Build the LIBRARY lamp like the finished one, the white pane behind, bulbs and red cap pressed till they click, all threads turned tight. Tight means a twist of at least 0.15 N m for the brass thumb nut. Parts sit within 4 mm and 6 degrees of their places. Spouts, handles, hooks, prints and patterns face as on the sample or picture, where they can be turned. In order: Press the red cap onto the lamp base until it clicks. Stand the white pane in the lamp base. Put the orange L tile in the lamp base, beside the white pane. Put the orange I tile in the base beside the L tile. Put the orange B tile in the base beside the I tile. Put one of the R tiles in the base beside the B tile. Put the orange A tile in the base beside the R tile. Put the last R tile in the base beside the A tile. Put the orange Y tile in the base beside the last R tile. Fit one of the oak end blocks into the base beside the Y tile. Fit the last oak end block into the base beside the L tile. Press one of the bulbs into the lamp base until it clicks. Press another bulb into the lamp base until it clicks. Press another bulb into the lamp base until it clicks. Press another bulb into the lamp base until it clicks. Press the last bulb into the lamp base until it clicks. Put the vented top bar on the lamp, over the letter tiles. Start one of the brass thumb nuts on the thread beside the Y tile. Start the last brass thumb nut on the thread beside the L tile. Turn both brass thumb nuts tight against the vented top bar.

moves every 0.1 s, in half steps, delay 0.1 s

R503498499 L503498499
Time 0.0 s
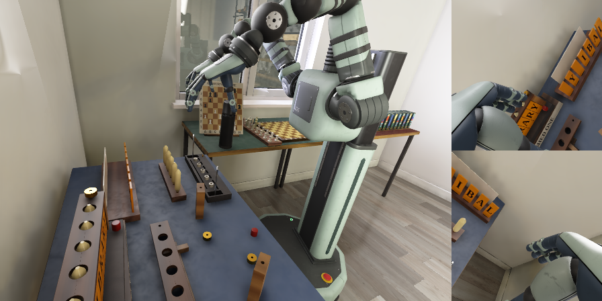C524 R478539489499600500401499484081t513490603i518589604m503590605r489590602e541474545 L496531379501600500599499517081t513510603i518411604m503411605r489410602e569462424

E490500
E464500
E432500
E407500
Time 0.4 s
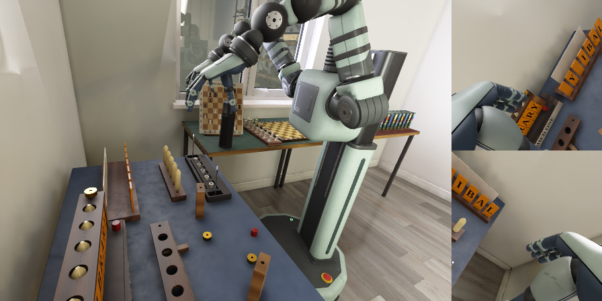C524 R478539488500600500401500484081t513490603i518589604m503590605r489590602e541474545 L496531379501600500599499517081t513510603i518411604m503411605r489410602e569462424

E401500
L502500501 E416500
E446500
hold
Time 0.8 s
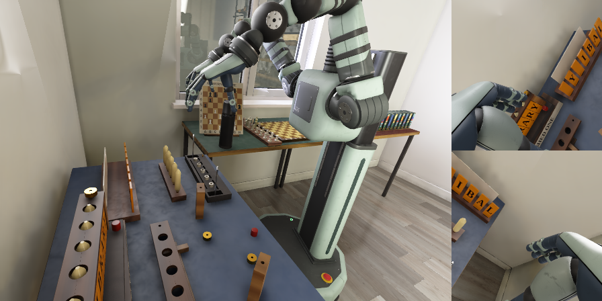C524 R478539489500600500401500484081t513490603i518589604m503590605r489590602e541474545 L496531380501600500599499517081t513510603i518411604m503411605r489410602e569462424

hold
hold
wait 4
Rr500498500
Ri501500500m501500500r500479500
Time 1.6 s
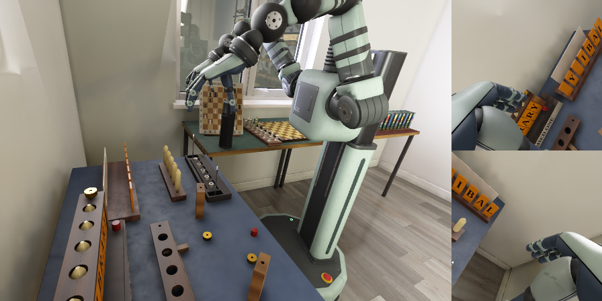C524 R478539489500600500401500484081t513490603i518589604m503590605r489590602e541474545 L496531380501600500599499517081t513510603i518411604m503411605r489410602e569462424

Ri502500500r501454487
Rm502500500r502451465
Rr502468455
Rr501490470
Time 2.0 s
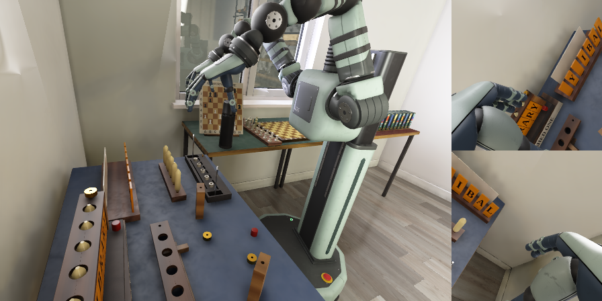C524 R478539489500600500401500484081t513490603i520589604m505590605r491538579e541474545 L496531380501600500599499517081t513510603i518411604m503411605r489410602e569462424

Rr501499487
Rr500500495
R504502498t500502501i500495501m500498500 L504500496
R509510486500494500500t500505501i500492501m500494500 L509504486500504500500
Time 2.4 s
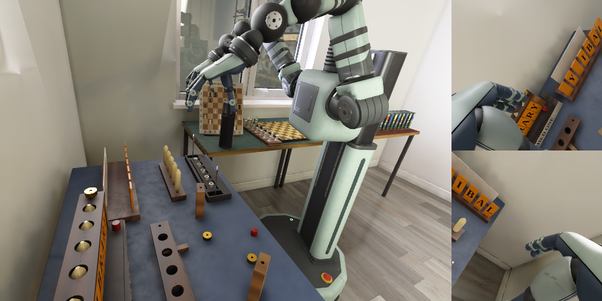C524 R478539489500600500401500484081t513489603i520589604m505590605r492534556e541474545 L496531380501600500599499517081t513510603i518411604m503411605r489410602e569462424

R518520471500488500500t500508501i500490501m500491500 L516510473500510500500
R527534452500480500500t500510501i500490500m500490500 L525516453500518502500
R536544436500472500500t500511500i500490500m500490500 L534522438500524502500
R540552426500464500500t500511500i500489500m500489500 L536524434500526502500
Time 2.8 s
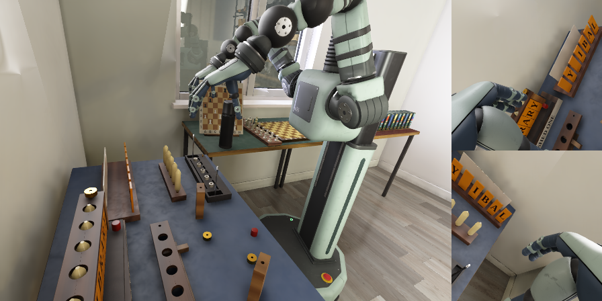C524 R481544483500600500403500476069t513498605i520577606m505581605r491534555e539474544 L499533374501600500600499509081t513510603i518411604m503411605r489410602e569461418

R543554424500458500500t500511500i500489500m500489500 L534524438500524500500
R542554426500454500500t500511500i500490500m500489500 L527516455500516500500
R542554426498452500500t500510500i500496500m500495500 L518510473500510500500
R544556428498452500500t500503500i500497500m500495500 L509504488
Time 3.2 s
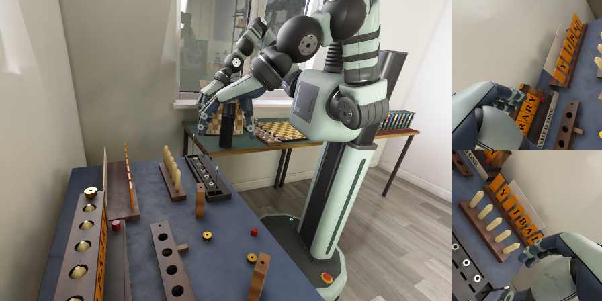C524 R490557464500600501417500444039t513513605i520563606m505566605r491534555e533477538 L505538361500600500600500492081t513510603i518411604m503411605r489410602e569461402

R542556428500450500500t500503500m500496500e454538465
R540554428500448500500t500504499i500496499m500497499
R542554426498448500500t501515497i500492498m500493498r500500498
R542556426498448502500t500501500i501500500m500499500r500500501
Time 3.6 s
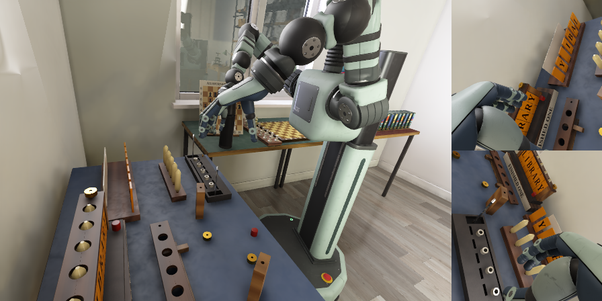C524 R499570448500600501444501417030t513518604i520559605m505561605r491534555e524484530 L506539360500600500600500491081t513510603i518411604m503411605r489410602e569462400

R542556426500448502500i500503501m500501501r500500501
R540556428500450500500
R540554428498454500500i500502500
R540554428498456500500
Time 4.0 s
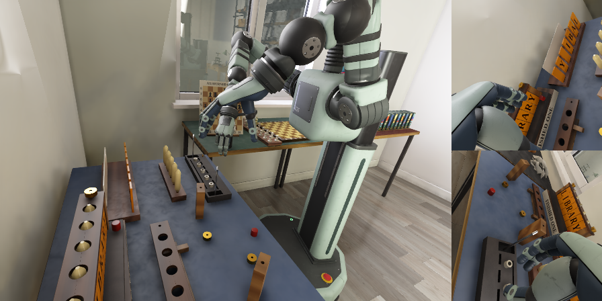C524 R508582432499600501479501402030t513519604i520561606m505561605r491534556e517493517 L506539360500600500600500491081t513510603i518411604m503411605r489410602e569462400

R540554428500458500500
R540552432500464500500
R536546438498470502500
R527534455498480502500e499542454
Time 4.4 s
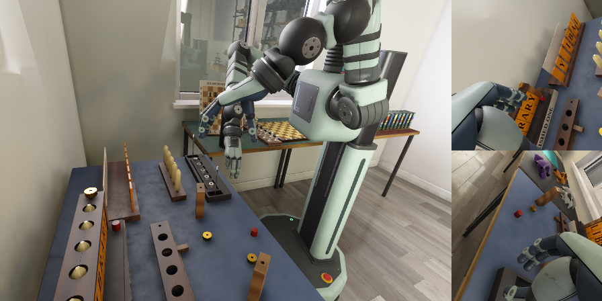C524 R516594416499600501508501400030t513518604i520561605m505561605r491534556e514503500 L506539360500600500600500491081t513510603i518411604m503411605r489410602e569462400

R518522473500488500500
R509510488
hold
hold
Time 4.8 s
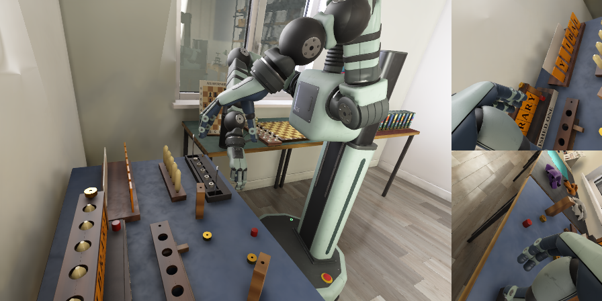C524 R519598411499600501516501401030t513518604i520561605m505561605r491534556e514509493 L506539360500600500600500491081t513510603i518411604m503411605r489410602e569462400

hold
hold
hold
R502496504 L504496504
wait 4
